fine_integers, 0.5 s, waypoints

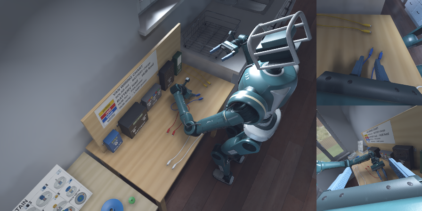R 365 -127 336, 42 90 -16, 87 -44 -23, 110. L 442 29 64, -24 -65 -72, -94 35 0, 32. Base. Camera -8 919 1314, 39 -44 -81, -81 -58 -7
36534,-12745,33628,-17222,-8361,-12665,11000,44219,2922,6387,13939,-20191,5672,3172,0,0,0

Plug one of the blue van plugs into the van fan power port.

36514,-12764,33601,-17219,-8359,-12666,11000,42183,-757,3787,13940,-20193,5662,3172,4,1,1
